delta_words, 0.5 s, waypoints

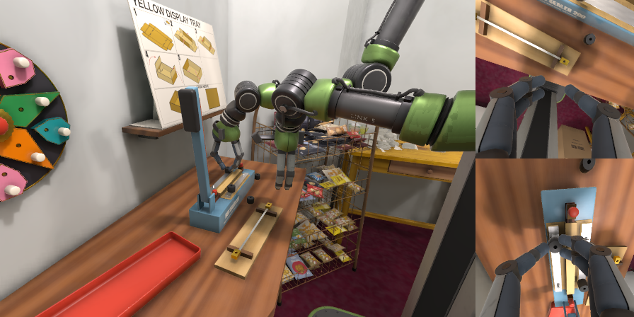R -26 296 718, 5 100 -2, 94 -6 -33, 14, tips 0 -17 145, 12 14 146, -12 14 146. L 122 265 554, 0 100 0, 9 0 100, 30, tips 0 24 145, 12 -23 146, -12 -23 146. Base. Camera 382, 1 35 94, 100 -2 0

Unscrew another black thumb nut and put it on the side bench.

R up 14 ccw 5 close 14t500509496i500493497m500494498 L right 0 tipaway 0 close 1t500500500i500500500m500500500 B500500500
